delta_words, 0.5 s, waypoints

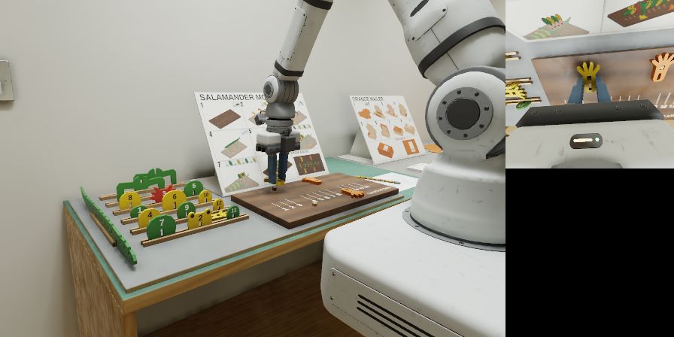R 68 229 832, 0 100 0, 79 0 61, 22. Base. Camera 293, 1 24 97, 100 -2 0

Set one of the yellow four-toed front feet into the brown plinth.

R down 7 away 1 tipaway 0 close 22 B500500500
